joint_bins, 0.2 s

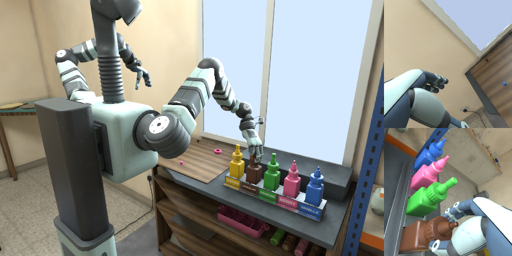R joints 127 -7 7 84 55 -59 93, 482 -280 152, 0 0 -100, -60 -80 0, 35, tips 13 15 105, 20 62 105, 6 62 105, -8 36 47. L joints 170 53 47 109 81 -17 -35, 441 332 394, 0 0 -100, -99 -17 0, 81, tips 13 10 103, 18 -89 104, 3 -89 105, -11 -90 102. Torso joints 702. Base. Camera -377 -681 593, 72 61 -32, 64 -77 -2

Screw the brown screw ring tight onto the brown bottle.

104 132 111 80 150 64 156 63 128 128 128 128 128 128 128 128 128 128 128 128 128 128 128 128 128 128 128 255 128 128 128 128 128 128 128 128 128 128 128 128 128 128 128 128
